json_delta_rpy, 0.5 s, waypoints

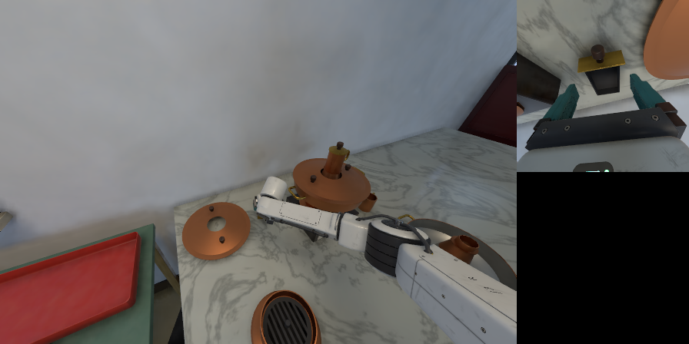R 1021 -64 69, 47 -10 -88, 19 98 0, 94. Base. Camera 524 164 666, 75 -29 -60, -35 -93 0

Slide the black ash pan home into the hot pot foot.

{"arm": {"position": {"x": -18.6, "y": 4.3, "z": -49.9}, "rotation": {"roll": -0.1, "pitch": 0.2, "yaw": 0.3}, "grip": 0.57}, "base": {"forward": 0.1, "left": 0.0, "turn_left": 0.0}}
